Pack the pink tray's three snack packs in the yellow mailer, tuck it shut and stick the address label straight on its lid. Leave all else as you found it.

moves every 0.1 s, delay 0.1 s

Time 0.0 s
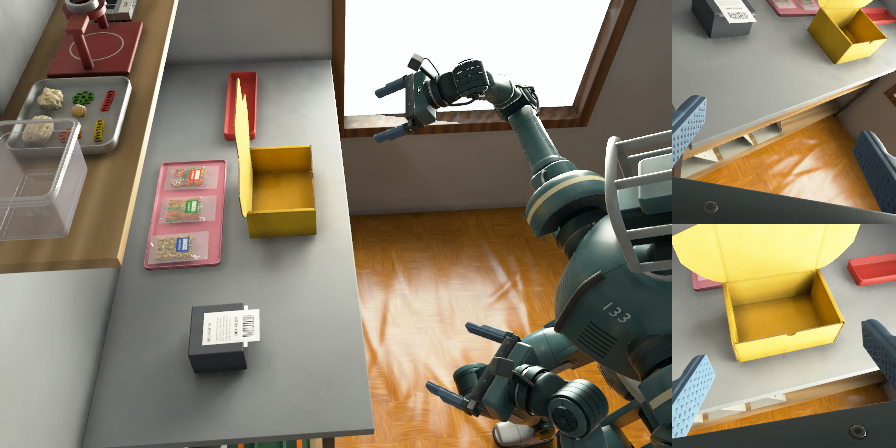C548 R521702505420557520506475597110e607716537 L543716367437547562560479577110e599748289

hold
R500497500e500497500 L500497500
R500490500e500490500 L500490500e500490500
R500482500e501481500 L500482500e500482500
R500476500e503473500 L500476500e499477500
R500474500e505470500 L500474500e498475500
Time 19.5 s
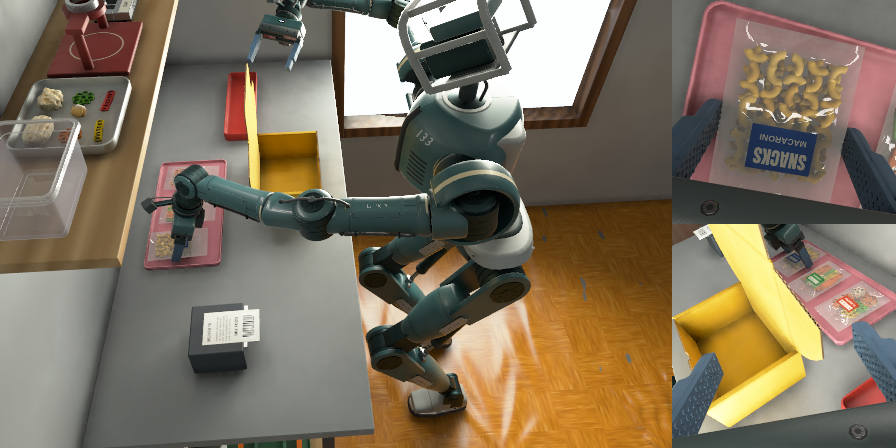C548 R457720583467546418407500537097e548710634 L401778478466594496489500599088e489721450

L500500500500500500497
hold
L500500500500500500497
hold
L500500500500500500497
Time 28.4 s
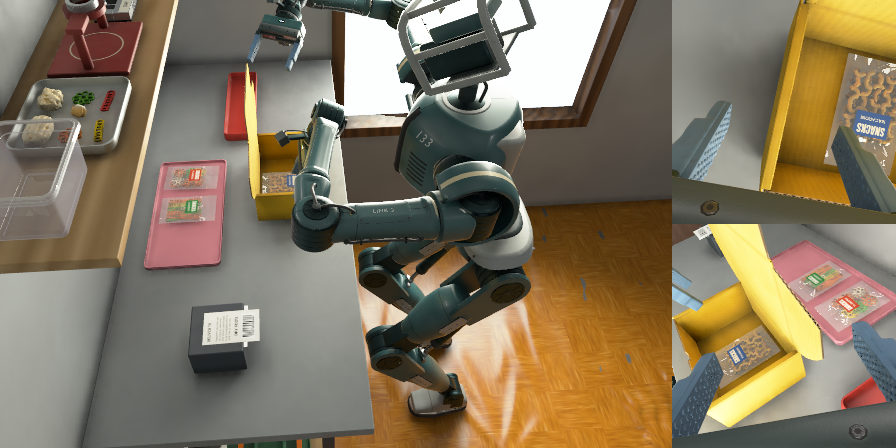C548 R457720583467546418407500537097e548711634 L474752503464593497492500600073e489706431

L500500500500500500497
hold
L500500500500500500497
hold
L500500500500500500497
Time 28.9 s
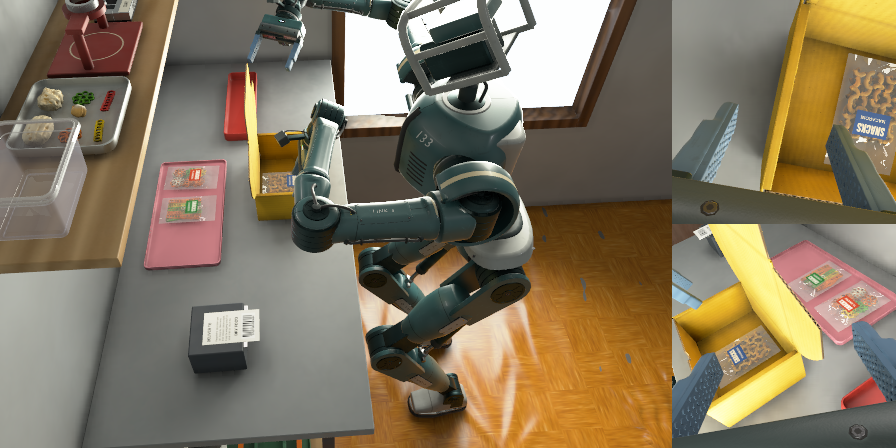C548 R457720583467546418407500537097e548711634 L474752503464593497492500600067e489706431

hold
L500500500500500500497
hold
L500500500500500500497
hold
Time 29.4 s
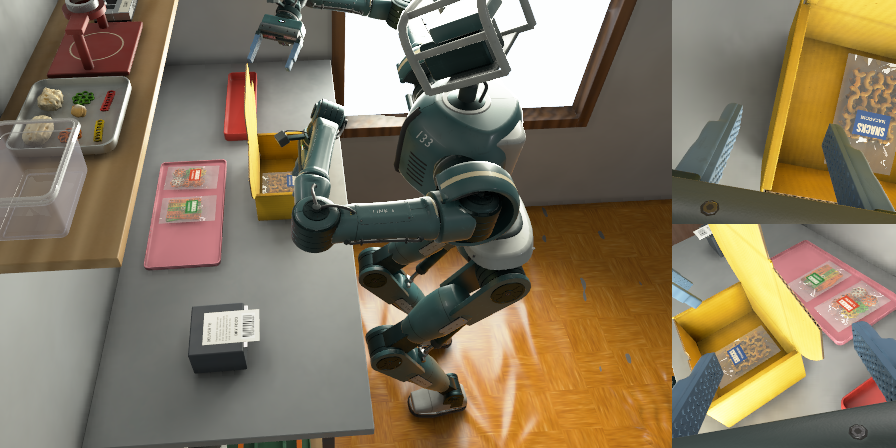C548 R457720583467546418407500537097e548711634 L474752503464593497492500600058e489706430

L500500500500500500497
hold
L500500500500500500497
hold
L500500500500500500497
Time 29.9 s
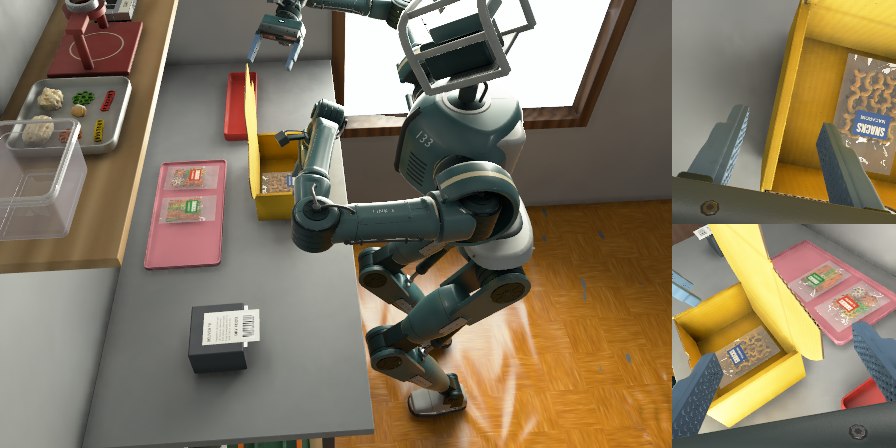C548 R457720583467546418407500537097e548711634 L474752503464593497492500600052e489706430

hold
L500500500500500500497
hold
L500502500500500500496
L499508500
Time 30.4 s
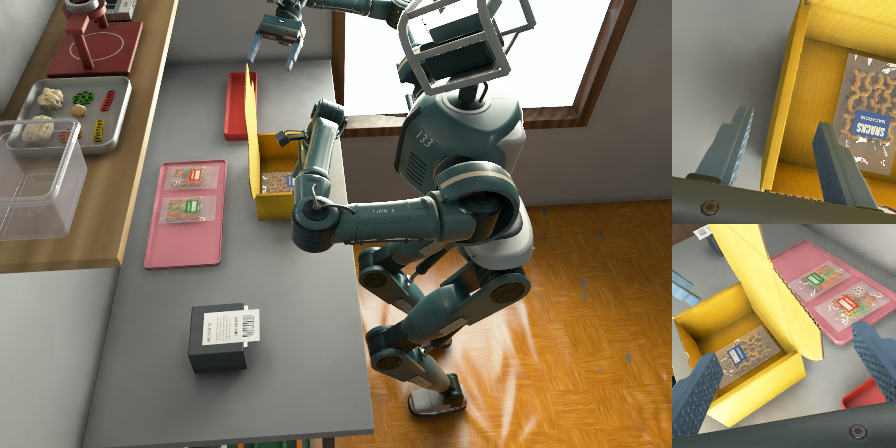C548 R457720583467546418407500537097e548711634 L474752503464593497492500600042e489706430

L498515501
L497521501
L496524500
L496522500
L497516500
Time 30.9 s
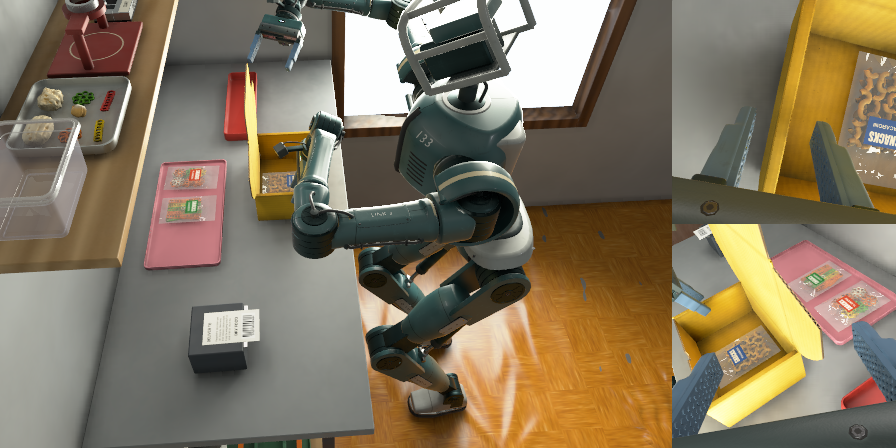C548 R457720583467546418407500537097e548711634 L473762503464593497492500600042e488710431

hold
hold
L500500500500500500496
L500500500
L500500500500500500496
